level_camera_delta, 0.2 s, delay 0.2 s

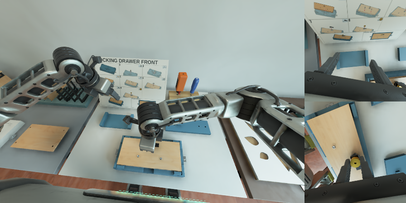R -8 438 148, 0 100 0, 18 0 98, 25. L -198 336 328, 13 94 32, 93 0 -37, 80. Base. Camera 533, 0 76 65, 100 0 0

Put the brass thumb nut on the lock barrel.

R502502500499605499475 L500500500
